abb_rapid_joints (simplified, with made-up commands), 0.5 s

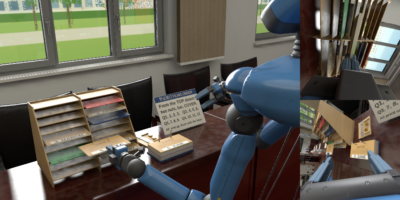R joints 4 32 121 50 -105 -150, 589 -87 1031, 49 70 -51, 25 -68 -69, 94. L joints 36 7 109 57 -43 42, 615 441 914, 100 1 -2, 2 0 100, 5. Torso joints 501. Base. Camera -483 953 1509, 79 -53 -30, -57 -82 -3
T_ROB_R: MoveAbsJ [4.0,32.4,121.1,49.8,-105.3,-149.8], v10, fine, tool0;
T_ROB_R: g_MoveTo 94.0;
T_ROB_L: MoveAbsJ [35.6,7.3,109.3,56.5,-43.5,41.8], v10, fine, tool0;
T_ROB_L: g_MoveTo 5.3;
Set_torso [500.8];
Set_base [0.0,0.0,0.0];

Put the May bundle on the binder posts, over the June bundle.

T_ROB_L: MoveAbsJ [17.4,-1.6,120.3,31.2,-33.2,63.3], v300, fine, tool0;
T_ROB_L: g_MoveTo 0.4;
